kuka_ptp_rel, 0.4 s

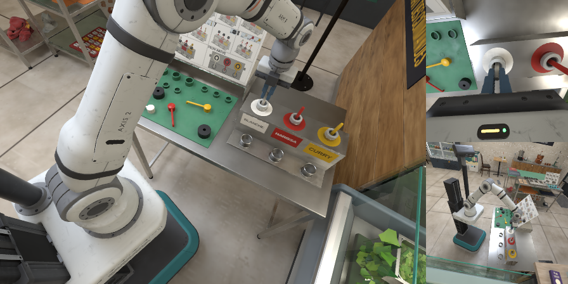R joints 6 31 91 0 58 -24, 631 -57 192, 0 0 -100, 32 -95 0, 8. Torso joints 445. Base. Camera 124 -259 687, 41 32 -85, 72 -69 9

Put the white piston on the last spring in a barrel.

PTP_REL {A1 0.01, A2 0.02, A3 0.12, A4 0.00, A5 -0.13, A6 -0.01}
GRIP(22.4)
